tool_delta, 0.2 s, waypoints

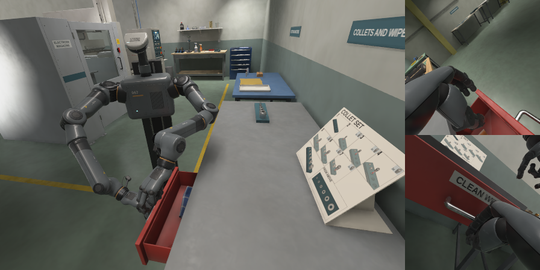R -283 721 599, 43 90 -8, 82 -43 -39, 0, tips 17 42 123, 24 54 124, 6 49 124, -13 41 61. L -207 524 474, -9 99 -8, 54 12 83, 50, tips 17 -14 123, 27 -80 125, 6 -80 124, -13 -40 67. Base. Camera 1430, -2 48 88, 100 5 0

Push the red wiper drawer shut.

R511544521500500500500t501503499i500499500m500501500r500499500 L500500500500500500501t500500500i500500500m500500500r500500500 B500500500
